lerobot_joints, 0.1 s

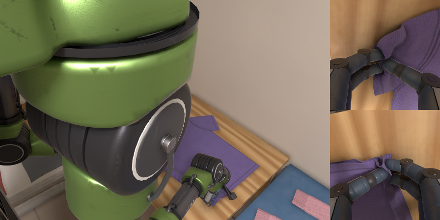R joints -14 -7 96 -15 -52 -156, 474 -143 15, 0 0 -100, -100 8 0, 0, tips 0 -4 137, 12 9 141, -12 8 141. L joints -17 -19 107 -19 -52 -150, 392 154 15, -1 0 -100, 99 10 -1, 0, tips 0 4 137, 12 -8 141, -12 -9 141. Torso joints 716. Base. Camera -9 -394 819, 53 57 -63, 76 -65 5
{"right_j1.pos": -14.4, "right_j2.pos": -7.1, "right_j3.pos": 96.3, "right_j4.pos": -15.2, "right_j5.pos": -51.7, "right_j6.pos": -155.9, "right_grip.pos": 0, "right_thumb_x.pos": 0.0, "right_thumb_y.pos": -4.3, "right_thumb_z.pos": 137.3, "right_index_x.pos": 11.5, "right_index_y.pos": 8.6, "right_index_z.pos": 141.4, "right_middle_x.pos": -11.5, "right_middle_y.pos": 8.2, "right_middle_z.pos": 141.2, "left_j1.pos": -17.1, "left_j2.pos": -19.0, "left_j3.pos": 106.7, "left_j4.pos": -18.6, "left_j5.pos": -51.9, "left_j6.pos": -150.3, "left_grip.pos": 0, "left_thumb_x.pos": 0.0, "left_thumb_y.pos": 4.0, "left_thumb_z.pos": 136.8, "left_index_x.pos": 11.5, "left_index_y.pos": -7.7, "left_index_z.pos": 141.1, "left_middle_x.pos": -11.5, "left_middle_y.pos": -8.7, "left_middle_z.pos": 141.3, "t1.pos": 715.7, "forward.pos": 0.0, "left.pos": 0.0, "turn_left.pos": 0.0}

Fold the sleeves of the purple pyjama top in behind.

{"right_j1.pos": -14.1, "right_j2.pos": -6.6, "right_j3.pos": 95.6, "right_j4.pos": -15.1, "right_j5.pos": -51.5, "right_j6.pos": -156.1, "right_grip.pos": 0, "right_thumb_x.pos": 0.0, "right_thumb_y.pos": -1.9, "right_thumb_z.pos": 137.9, "right_index_x.pos": 11.5, "right_index_y.pos": 4.2, "right_index_z.pos": 141.5, "right_middle_x.pos": -11.5, "right_middle_y.pos": 3.8, "right_middle_z.pos": 141.4, "left_j1.pos": -16.9, "left_j2.pos": -18.6, "left_j3.pos": 106.3, "left_j4.pos": -18.5, "left_j5.pos": -51.7, "left_j6.pos": -150.6, "left_grip.pos": 0, "left_thumb_x.pos": 0.0, "left_thumb_y.pos": 1.6, "left_thumb_z.pos": 138.4, "left_index_x.pos": 11.5, "left_index_y.pos": -2.8, "left_index_z.pos": 141.2, "left_middle_x.pos": -11.5, "left_middle_y.pos": -3.7, "left_middle_z.pos": 141.3, "t1.pos": 715.9, "forward.pos": 0.0, "left.pos": 0.1, "turn_left.pos": 0.0}
